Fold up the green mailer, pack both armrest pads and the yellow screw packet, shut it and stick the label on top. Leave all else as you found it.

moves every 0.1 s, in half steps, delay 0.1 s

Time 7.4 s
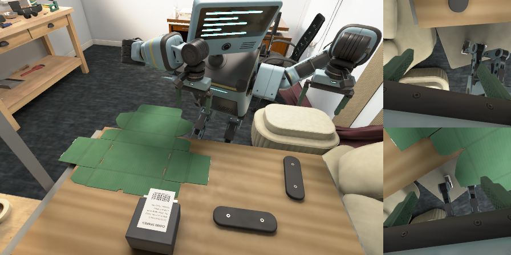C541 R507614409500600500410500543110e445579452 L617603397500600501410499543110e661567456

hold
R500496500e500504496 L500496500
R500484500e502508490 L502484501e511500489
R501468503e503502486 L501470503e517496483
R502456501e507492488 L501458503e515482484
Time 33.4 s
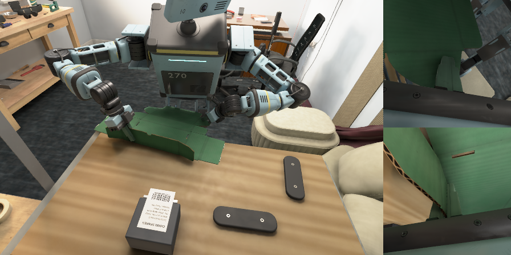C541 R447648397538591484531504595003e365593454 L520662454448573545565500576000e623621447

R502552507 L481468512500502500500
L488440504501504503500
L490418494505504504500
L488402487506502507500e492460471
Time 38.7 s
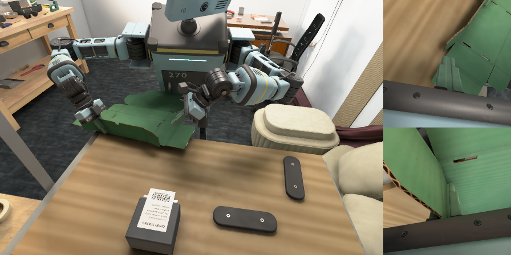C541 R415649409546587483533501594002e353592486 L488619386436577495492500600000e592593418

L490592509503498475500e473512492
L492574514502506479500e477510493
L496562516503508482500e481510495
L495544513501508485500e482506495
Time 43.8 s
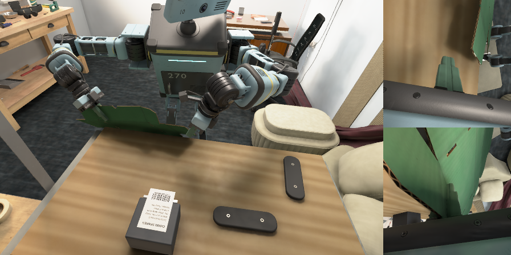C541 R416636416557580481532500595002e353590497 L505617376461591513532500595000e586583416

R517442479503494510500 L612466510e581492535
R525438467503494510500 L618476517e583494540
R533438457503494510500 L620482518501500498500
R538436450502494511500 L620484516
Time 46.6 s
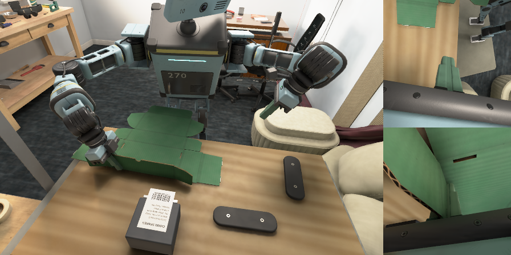C541 R443649362539592492518500598002e383596434 L564603383461591513532500595000e621580438

hold
hold
L501500503
R500498500 L501498503
L501498503
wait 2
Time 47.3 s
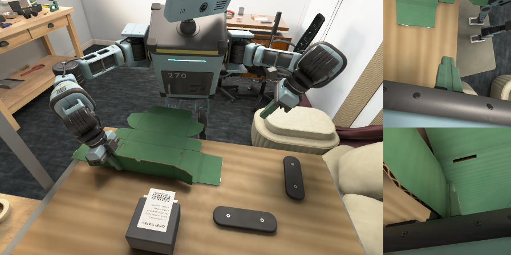C541 R443649362539592492518500598002e383596434 L564603384461591513532500595000e622580438

R500500500500500500540 L469524535502504505500
R500500500500500500540 L438548573505510510500
R500500500500500500540 L426558587506512513500
R500498500500500500537 L426558587506510513500e520530520
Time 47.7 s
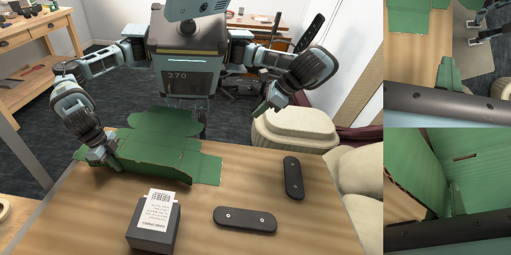C541 R443649362539592493518500598019e383596434 L557608392459590516536500593000e624584440

R498492499 L426558587508510514500e512526513
R496480499 L426558587507512515500e509530510
R489454496e495474502 L424556587505512515500e502532505
R483428494 L426558587506512513500e495532496
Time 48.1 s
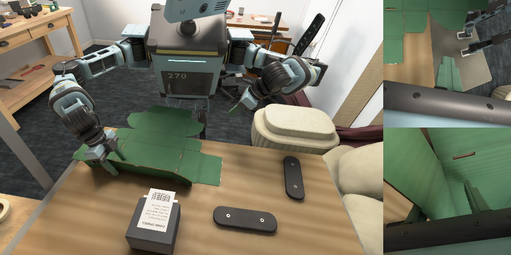C541 R442647362539592493518500598056e382596434 L541620411452584524543499590000e627590443

R482416491 L426558587508512514500e492534493
R483420494500500500500 L426558587508510514500e484536485
R493434508 L424558587507510515500
R501458526 L431554581506510513500
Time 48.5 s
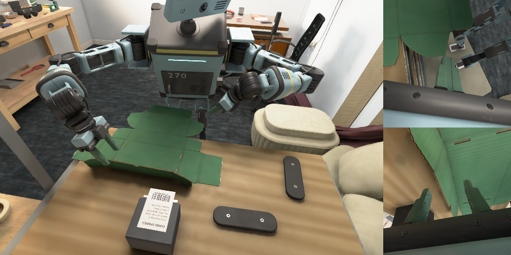C541 R439630361540591492518501598056e382588434 L525633430446578532551499586000e625598442

R512480547 L457530550503508508500
R518506565
R517532562 L499500502
R515550551
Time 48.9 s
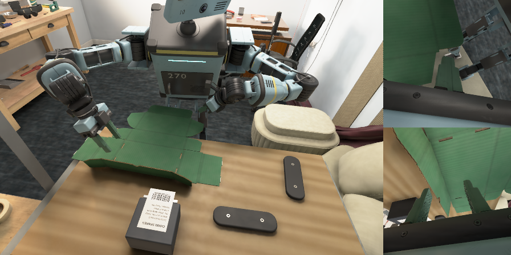C541 R441625370539592492519501598056e377586439 L516640442443573538555500583000e621604438

R513560545503502499500
R512556541
R507532526
R503510510
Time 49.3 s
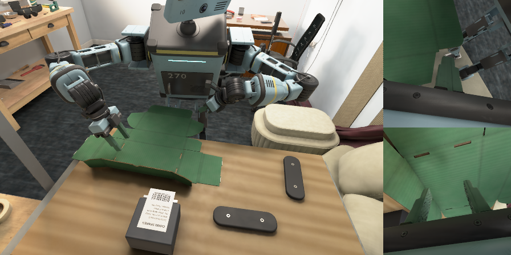C541 R443637381539592492520500598056e372591444 L516640442443573538555500583000e622604438

R500500500
hold
hold
hold
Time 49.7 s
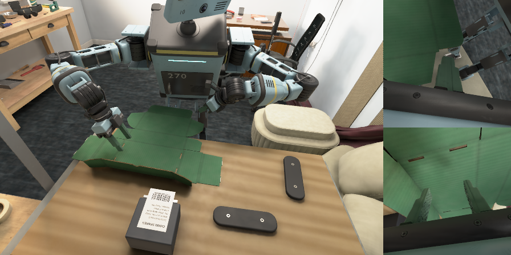C541 R444638382540592492520500598056e371592445 L516640442443573538555500583000e622604438

R500526500500500500460e500502500 L490550505
R499552502500500500460 L481596510
R497558501500502500460 L481602512
R498546499500502500462 L483580511e485536499
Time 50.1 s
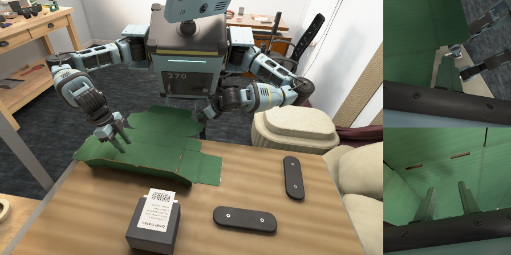C541 R444645382540591492520500598031e371593445 L513653443443573538556500583000e620610438

R500534500 L475550516
R500528500 L467524519
R500530500 L467506519
R499540502 L471494515
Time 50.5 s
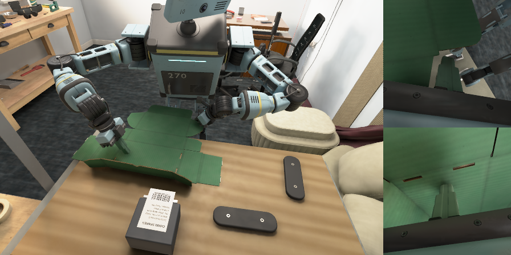C541 R444650382540591491520501598000e371596445 L507662447443573538556500583000e615616436

R499542502 L480468507501500503500
R499544502 L489442500503502503500
L492418493503504503500e498462484
L488402487504504506500e494454481
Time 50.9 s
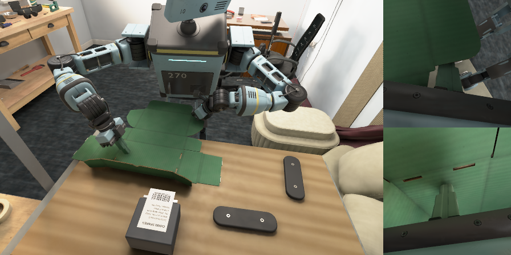C541 R444650382541591490520501598000e371596445 L504654449443572539556500583000e612615433

L486398475506498507500e496456483
L486398465506490507500e499458487
L484404453503484508500e497458490
L481408443503482508500e497460490
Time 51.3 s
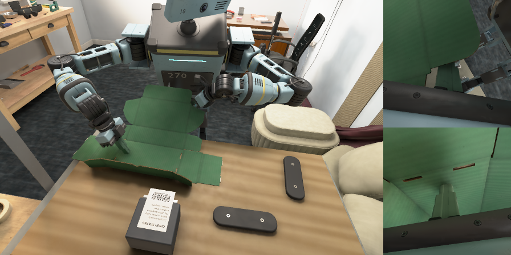C541 R444650382541591490520501598000e371596445 L502632444438568538553500585000e612605430

L479408426503478508500e490460488
L477410410504474506500e487460484
L474416394503472503500e477458481
L474430387501472503500e471458480
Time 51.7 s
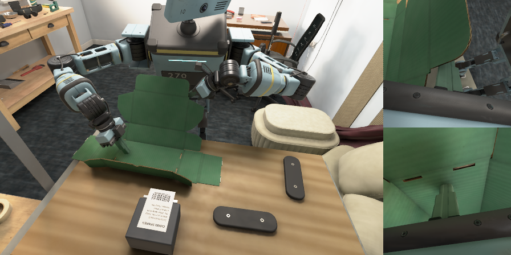C541 R444650382541591490520501598000e371596445 L497613427429565528537500593000e610597427

L474446383501472503500
L476466390502474501500
L484484430500484500500
L494496472500494500500
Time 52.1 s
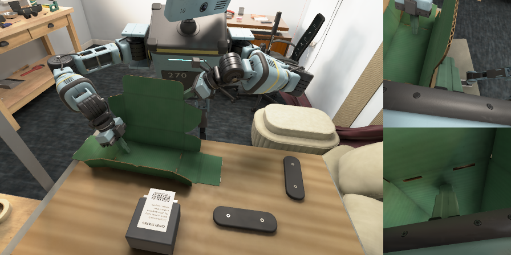C541 R444650382541591490520501598000e371596445 L492602405425564514518500598000e603590423

hold
hold
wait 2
L498502493
L498504489
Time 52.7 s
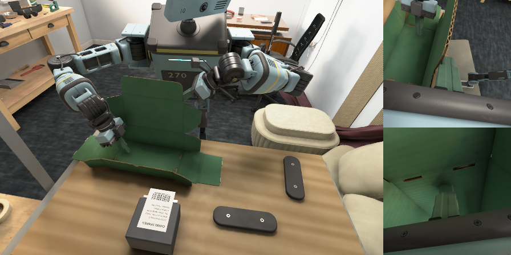C541 R444650382541591490520501598000e371596445 L492602404424564513517500598000e602589422

hold
hold
hold
L509520549500512500500e519506512
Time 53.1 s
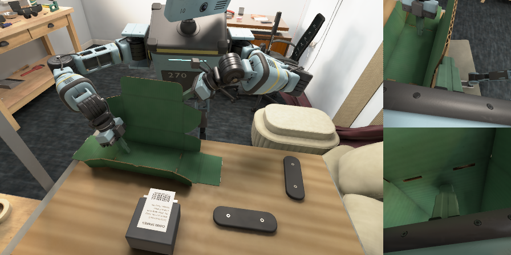C541 R444650382541591490520501598000e371596445 L492602403424564513517500598000e602590422

L521540602500526500500e537522521
L527562620500532500500e538536523
R499538502 L526582617501534498500e532546523
R495510502 L522590600500530496500e523544519
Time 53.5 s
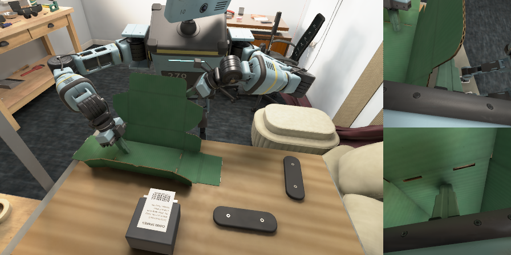C541 R444650382541591490520501598000e371596445 L496610421427564524532501595000e608594426

R483480504 L520594583498526493500e511540515
R444466511501500498500 L516576560498520493500
R407464520497500492500 L509546538498514495500
R380488527498500489500 L504526519
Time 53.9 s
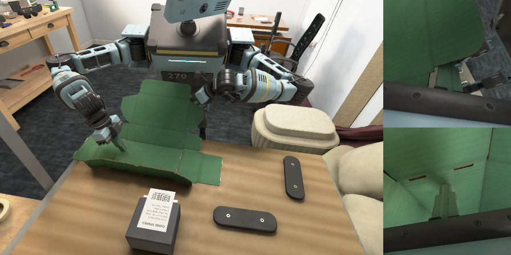C541 R438646382540591492520500598000e369594449 L501628439435567537550500587000e611602429

R379502526499498487500
R405516519499498491500 L499498497
R437524513498500495500 L498488493502498501500
R468528505 L494466476501492503500
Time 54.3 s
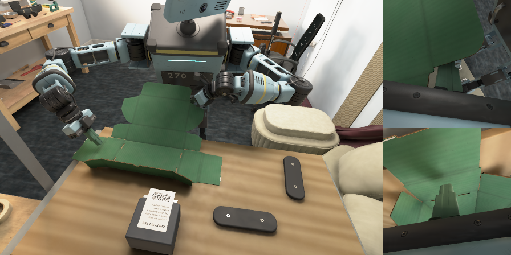C541 R414646388548587491520500598000e359595465 L501631442437568538552500585000e611604429

R489528502 L489442457502486505500
R500530500e501500496 L483424433502480505500e492462488
R502532501 L479416415502474505500e484456485
R500534500 L476422399503472503500e479460481
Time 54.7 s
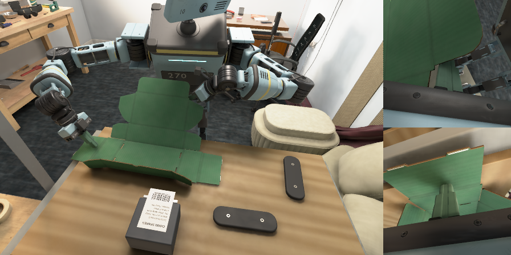C541 R410650389549586489520501598000e358596468 L499619433432566533543500590000e610599428

L474434387501472503500e472466479
L473452380500470500500e465470478
L470466377500470500500e463470479
L473492380501468496500
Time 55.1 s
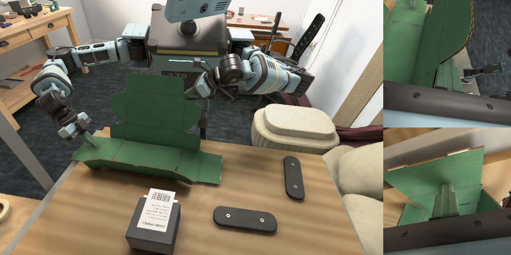C541 R410650389550586488520502598000e358596468 L494604410426564517523500597000e604591423

L474514383501464492500
L474538394501462487500
L474560406500464483500e459484484
L479570426501468481500
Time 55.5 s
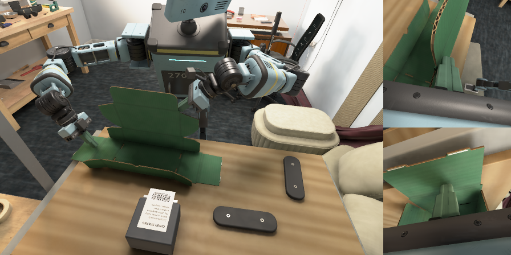C541 R410650389550586489520502598000e358595468 L488605386427568499498499600000e595587419

L484580447502472479500
L487598473504480478500
L490604494505490476500e468508490
L490596509505498476500e468510490
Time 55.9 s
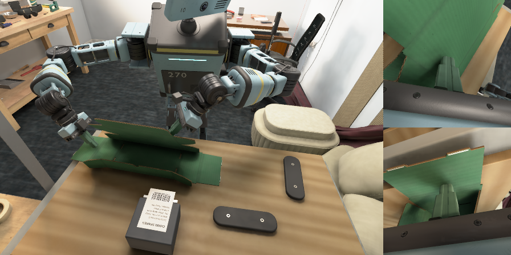C541 R410650389550586489520502598000e358595468 L485622374440578486478500597000e586586416

L492574514504504478500e471514491
L494558515505508482500e475514493
L495548513505510487500e480508497
L495550502505506491500
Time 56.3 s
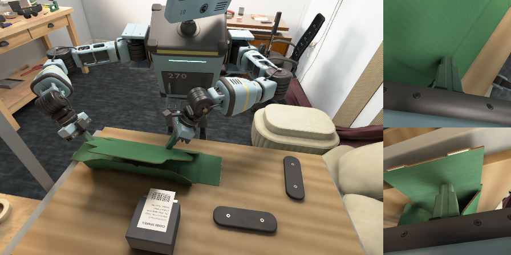C541 R410650389550586488520502598000e358596468 L484637377452587489479501598000e580588414

L494556493
L495554496
L495556496
hold
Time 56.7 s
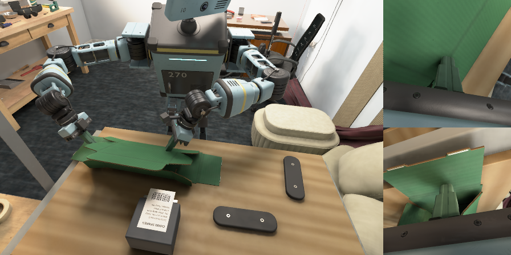C541 R410650389549586488520502598000e358595467 L484639376454588489481502598000e578589414

L496554500
hold
hold
L495552502
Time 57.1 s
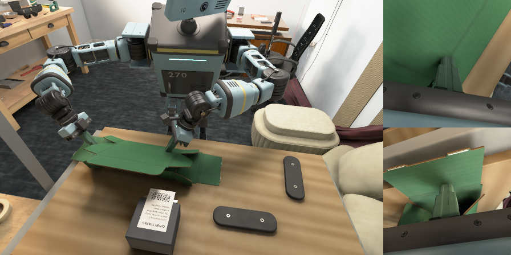C541 R410650389550586488520502598000e358595468 L484640376454588489481503598000e578589414

L495552502
hold
hold
L496548505
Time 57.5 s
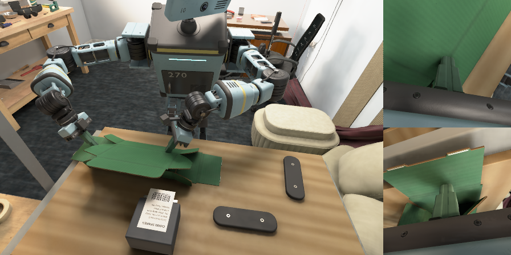C541 R410650389550586488520502598000e358595468 L484641376454588489481503598000e578589414

L497536507
L506496528506498502500
L516454553503494508500
L529442571501488515500e575470522
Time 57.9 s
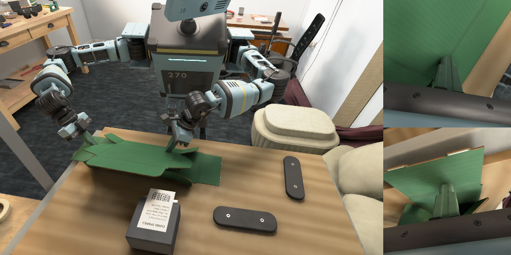C541 R410650389550586489520502598000e358595468 L484640378453588489480502598000e580589414

L537454572497484520500e587474531
L549478568497486518500
L554492559499492515500
L545502549499500508500
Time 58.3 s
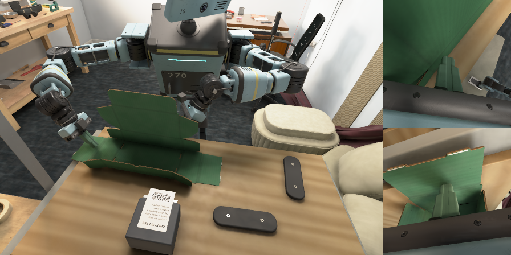C541 R410650389550586488520502598000e358595468 L493630394444581482470501595000e598584420

L535508543499506504500
L530510533502508501500
L539508521503508499500
L563502496501510496500e552500539
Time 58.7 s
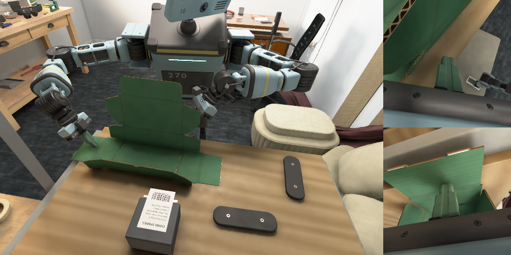C541 R410650389550586489520502598000e358595468 L502631404441578482472501596000e610587427

R500530500 L586496471502512494500e555498547
R502510501 L583494440504520491500e534496530
R502486501504500501500 L564494417502530488500
R498466506502500494500 L531498403501534485500
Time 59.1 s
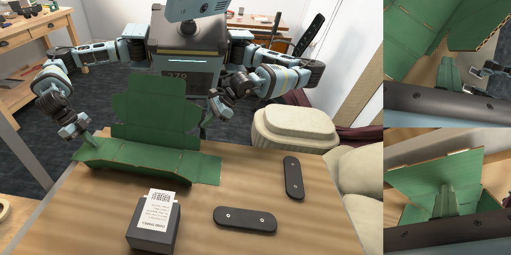C541 R410650389549586489520501598000e358595468 L518630399442581489482500598000e620587435

R496456511497500490500 L502506400501536485500
R497462520496500488500 L463516407501534485500
R501468526497500486500 L429528417499530485500e375500429
R505478527499500487500 L399534444497522486500e369498439
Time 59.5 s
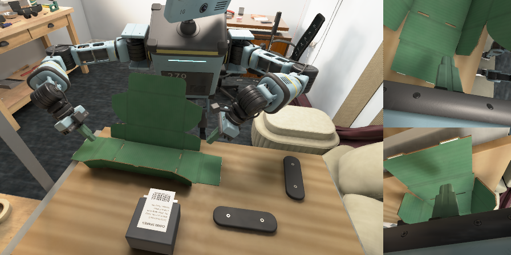C541 R409642391554583488520501598000e357594472 L519631377450586504508499600000e605588424

R507486526499500491500 L381536476497514486500e373502456
R506494517500500496500 L374540505496508488500e382508468
L377540519e398508480
L423528516
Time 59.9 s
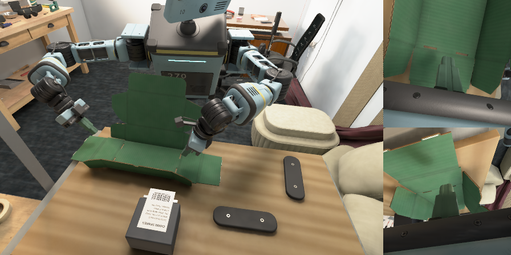C541 R410638396560579488520500598000e355593477 L496638370459591509520499598000e578588414

L473510505498498499500
hold
hold
hold
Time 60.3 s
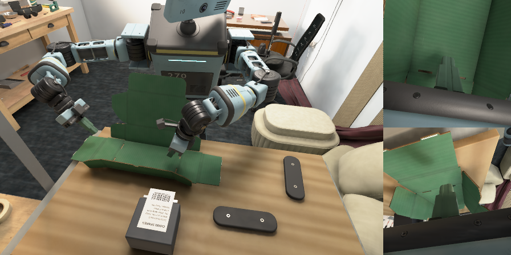C541 R411638396560579488520500598000e355593477 L486642372460591508520500598000e570589413

hold
R500502500 L501500503
R500502500 L500498504
R498502499 L500498504
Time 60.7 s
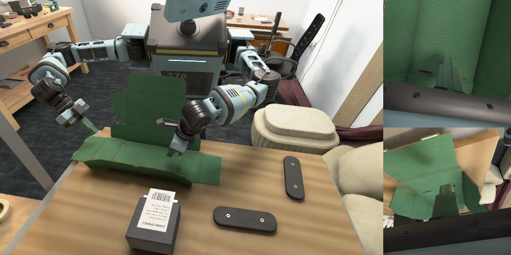C541 R411638396560579488520500598000e355593477 L486641373460591508520500598000e570589413

R498502499 L499500502
hold
hold
R504506512499500497540 L497520501
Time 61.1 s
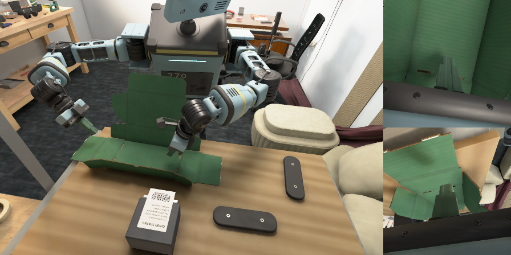C541 R410639396560579488520500598000e355593477 L486641373460591508520500598000e571589413

R507512526500500496540 L495540502
R507520533500500494540 L496542500
R508522531498500493540 L498534499
R510520530498500493540 L500530500
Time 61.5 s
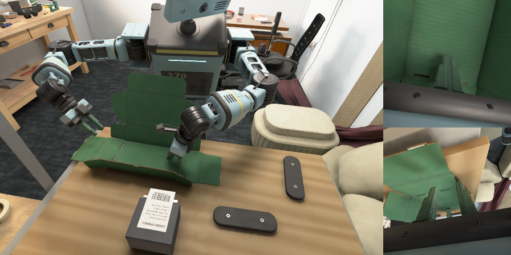C541 R412642402563577487520500598039e354593481 L485648373460591508520500598000e570593413

R512518526498500493540 L499526502
R519514518500500496527 L500528500
R529510507 L500538500
R554506488 L500540500
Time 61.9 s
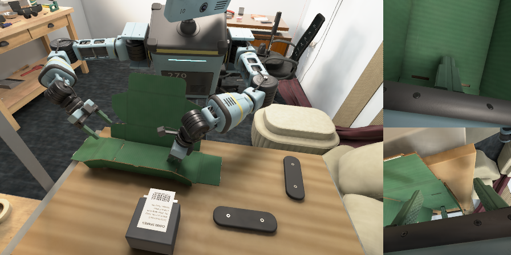C541 R415645407566574486520500598087e353593486 L485651373459591507520501598000e570595413

R570504469501498503500
R548502437501500509500
R517502410503500514500e525504411
R515506405504500517500
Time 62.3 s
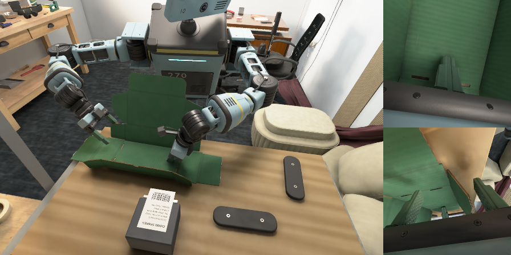C541 R426645398562577487520500598088e356595476 L485651373459591507520501598000e570595413

R534508417504500519500
R556512442503500514500
R575512467503502510500
R580512486502502507500
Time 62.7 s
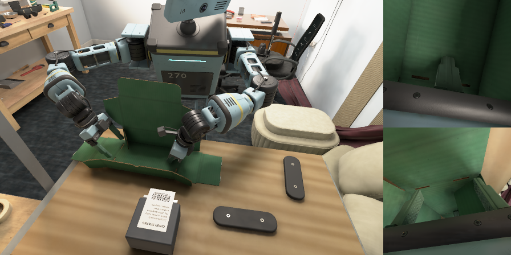C541 R435647384553584490519499598087e364596456 L485651373459591507520501598000e570596413

R574508498500502504500
R543504499499502502500
R515504499
R500506500 L500542500
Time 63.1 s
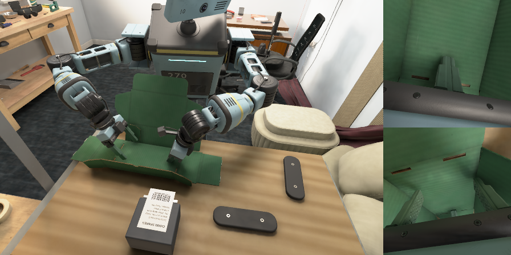C541 R447647383550586490520500598087e369596448 L485651373459591507520501598000e570596413

R485506501
R448502502501500498500
R411498503500500496500
R390492503e461488562
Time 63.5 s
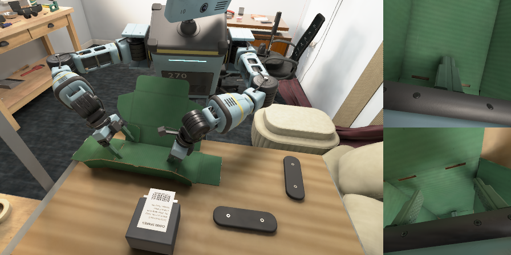C541 R440647384551585490520500598087e367596450 L485651373458591507520501598000e570596413

R386490501500500496500
R393492494500500496500
R406502483500500496500
R432502453
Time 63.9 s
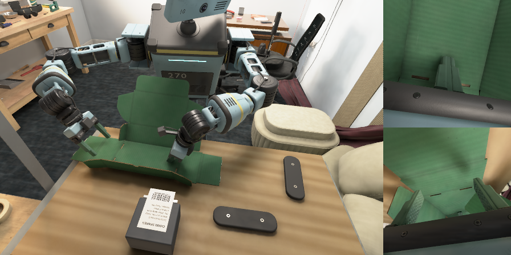C541 R417645385554583489520500598087e361595462 L485651373459591507520501598000e570596413

R460504425
R500504421
R531504437
R550502465
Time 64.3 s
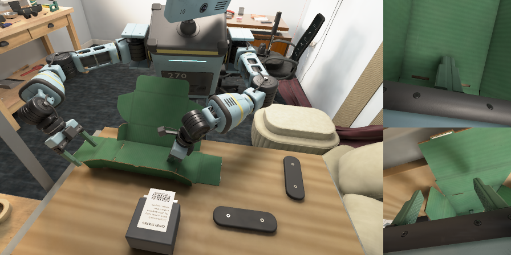C541 R411645371555583489520500598087e365596454 L485651373459591507520501598000e570596413

R556502498
R547504539e482490525
R534506567 Le492508499
R540508564502500501500
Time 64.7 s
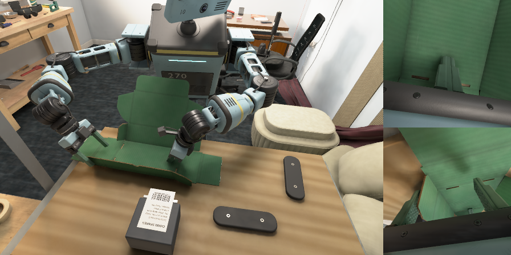C541 R422645375554583488520501598088e366596452 L485651373458591507520501598000e570596413

R556510545503500503500
R573516517502498505500
R580516492
R578510476503498503500
